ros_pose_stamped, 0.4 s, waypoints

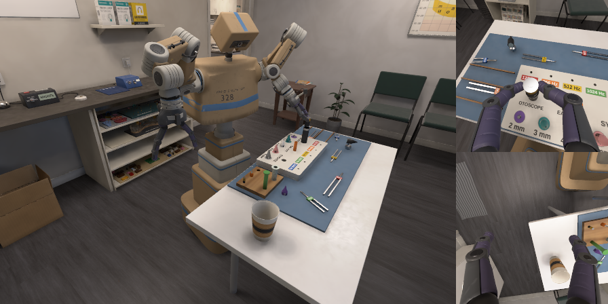R 417 -527 251, 0 0 -100, 0 100 0, 126, tips 0 -74 146, 0 74 147. L 406 237 184, 61 35 -71, 49 -87 -1, 19, tips 0 16 146, 0 -19 146. Base. Camera 1064 -828 634, -68 55 -49, 62 78 2
right_pose: {position: {x: 0.4173, y: -0.5273, z: 0.2513}, orientation: {x: 0.000, y: -1.000, z: -0.001, w: 0.001}}
right_gripper: {position: 0.1261}
right_thumb: {thumb_x: 0.0000, thumb_y: -0.0744, thumb_z: 0.1461}
right_index: {index_x: 0.0000, index_y: 0.0736, index_z: 0.1467}
left_pose: {position: {x: 0.4062, y: 0.2373, z: 0.1841}, orientation: {x: -0.897, y: -0.230, z: -0.364, w: 0.100}}
left_gripper: {position: 0.0186}
left_thumb: {thumb_x: 0.0000, thumb_y: 0.0159, thumb_z: 0.1458}
left_index: {index_x: 0.0000, index_y: -0.0193, index_z: 0.1463}
base: {forward: 0.0000, left: 0.0000, turn_left: 0.000}

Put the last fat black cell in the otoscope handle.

right_pose: {position: {x: 0.4174, y: -0.5272, z: 0.2513}, orientation: {x: 0.000, y: -1.000, z: 0.000, w: 0.000}}
left_pose: {position: {x: 0.4081, y: 0.2375, z: 0.1819}, orientation: {x: -0.898, y: -0.232, z: -0.361, w: 0.095}}
left_gripper: {position: 0.0037}
left_thumb: {thumb_x: 0.0000, thumb_y: -0.0030, thumb_z: 0.1369}
left_index: {index_x: 0.0000, index_y: 0.0106, index_z: 0.1325}
